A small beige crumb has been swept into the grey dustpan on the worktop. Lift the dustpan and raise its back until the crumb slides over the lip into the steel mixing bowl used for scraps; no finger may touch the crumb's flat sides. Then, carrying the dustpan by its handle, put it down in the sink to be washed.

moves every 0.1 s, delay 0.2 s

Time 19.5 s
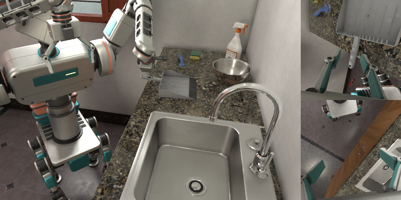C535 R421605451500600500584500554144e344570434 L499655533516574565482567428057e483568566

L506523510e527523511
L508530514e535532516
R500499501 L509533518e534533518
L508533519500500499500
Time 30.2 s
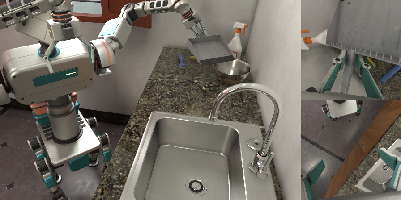C535 R421605451500600500584500554144e344570434 L581627606560577523421561501027e468597626

L520463481523506506500
L519465478523506505500
L518467473523507505500e522471450
L518468470523507505500e523479452
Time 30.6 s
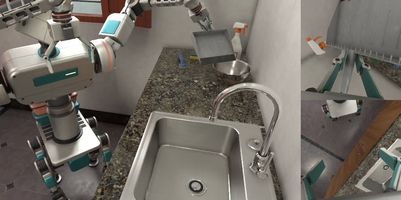C535 R421605451500600500584500554144e344570434 L588614600556572541417551524027e476584610

L517470466523507505500e524484453
L517473463523507505500e524489454
L516477461523507504500e523491455
L516479459524507503500e520492454
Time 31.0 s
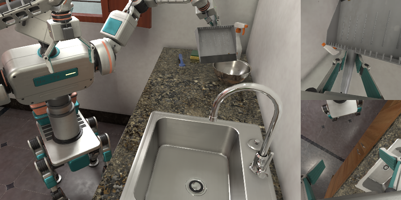C535 R421605451500600500584500554144e344570434 L593605590555564553417538540027e483577594

L515483457524506503500e519495455
L515485457524506503500e517497454
L513490457523506503500e516499456
L512493459522505502500e515502460
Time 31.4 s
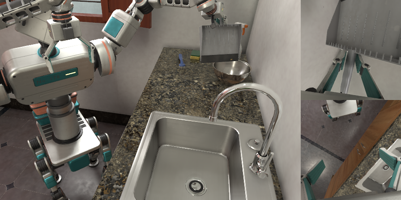C535 R421605451500600500584500554144e344570434 L599599575557548566419520556027e489575578

L510495463519505501500e512502466
L508497469516504501500e510503470
L506498477512503501500
L504499484509502501500
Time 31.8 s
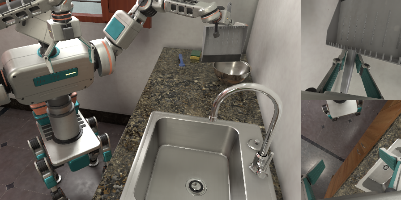C535 R421605451500600500584500554144e344570434 L602597563560534572422506562027e493576566

L502499490
hold
hold
L500499500
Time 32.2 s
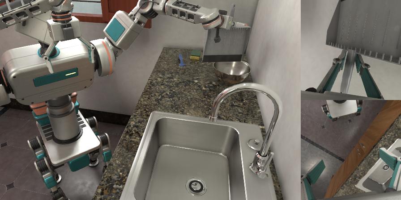C535 R421605451500600500584500554144e344570434 L603597559561530573423502564027e494576561

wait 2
L498499498499501500500
L497498494496503500500
L495496487492505500500
L493495482489508500500
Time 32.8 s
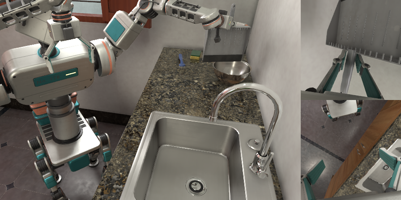C535 R421605451500600500584500554144e344570434 L602597559561530573423502564027e494576562

L490496475485510500500
L488498470483512500500
L485502463480512500500
L483507456480512501500e498503524
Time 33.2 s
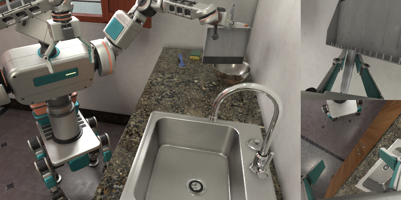C535 R421605451500600500584500554144e344570434 L599596552568541560430513571027e491574568

L481513450480511502500
L480519446481510503500
L480523443481509504500
L479528441482508504500
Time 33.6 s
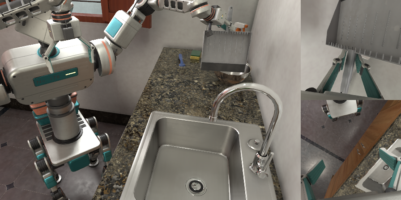C535 R421605451500600500584500554144e344570434 L594599539574552543438526574027e491576574

L478531440483507505500e513512498
L478534440484506505500
L478536441485505505500
L479537441485504505500
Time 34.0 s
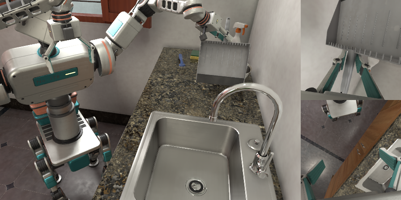C535 R421605451500600500584500554144e344570434 L586609518574563523444539573027e494579574

L478538441486504505500
L478539442486504505500
L478541442487504505500e518518486
L479542443487504505500
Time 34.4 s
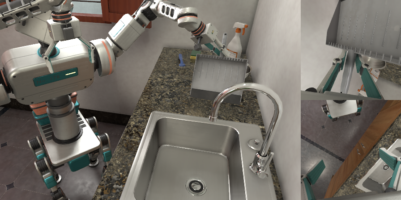C535 R421605451500600500584500554144e344570434 L580620501571569511444547569027e499582570

L479542443487504505500
L479542444488504504500
L479542445488503504500
L479543445488503504500
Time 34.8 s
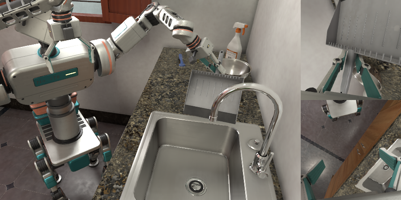C535 R421605451500600500584500554144e344570434 L573633482568574498444553564027e504588564

L480545445488503505500
L480546445488503505500e515522475
L480546447488503505500e515524476
L480547448488504505500
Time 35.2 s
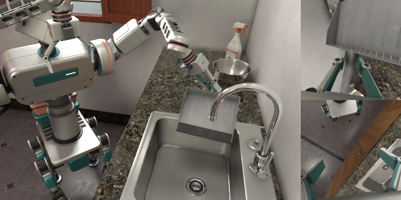C535 R421605451500600500584500554144e344570434 L565649462564576485443559558027e508593555

L481549449489504505500
L481550449489504505500
L482552451489504505500
Re501500500 L483554453488504505500e511532475
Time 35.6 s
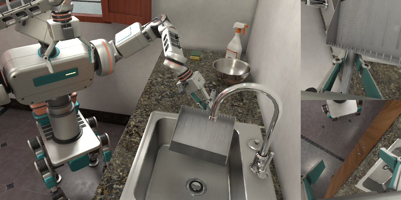C535 R421605451500600500584500554144e344570434 L558664446559577474442562552027e512600546

L485556456488504505500e511534477
L486558459488504505500e511537479
L487559463488503505500e510539480
L487560467489502505500
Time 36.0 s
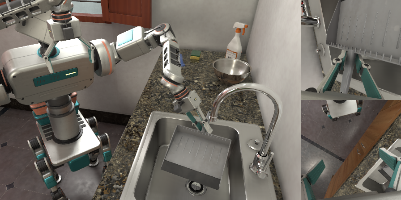C535 R421605451500600500584500554144e344570434 L553682431553576462440565546027e515610537

L489558474490501505500
L491555480492501504500
L494549487
L496543492497500501500
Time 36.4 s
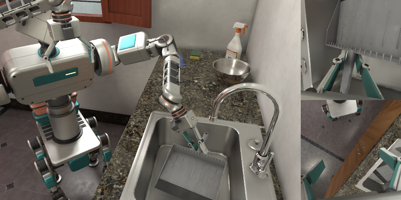C535 R421605451500600500584500554144e344570434 L549698422549574454437567540027e517621531

L498534497
L500525500e502517496
L500517501
L500512500
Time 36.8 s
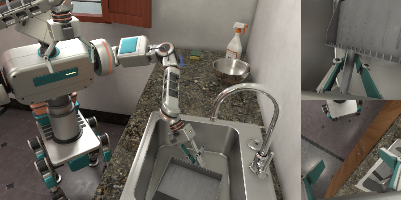C535 R421605451500600500584500554144e344570434 L548713420548573452436567538027e517628527

L500508500499500501500
hold
hold
hold
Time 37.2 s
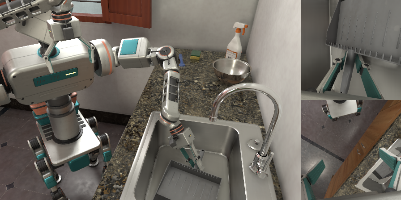C535 R421605451500600500584500554144e344570434 L548715419548573452436567538027e518630527

L500502500500500500519
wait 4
L500502500
hold
hold
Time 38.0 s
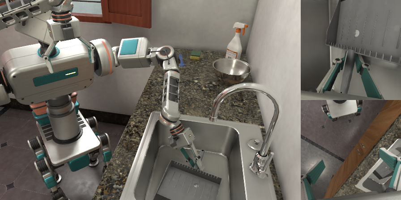C535 R421605451500600500584500554144e344570434 L548716420548574452436567538033e518631527

L499499501
L498494503
L495487505
L490472509
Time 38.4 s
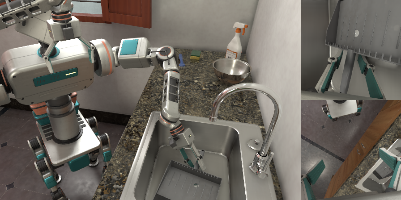C535 R421605451500600500584500554144e344570434 L548716420548573452436567538046e518630528

L486458513
L482446516e500470525
L481440518
L481437518
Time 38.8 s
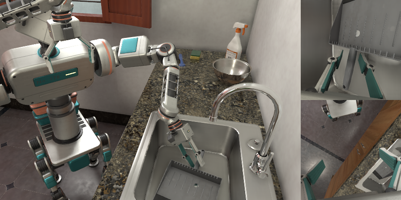C535 R421605451500600500584500554144e344570434 L544706423548573451436567538047e518623533

L482435518
L483434517e493467524
L484433516e492471523
L485435514e492474521
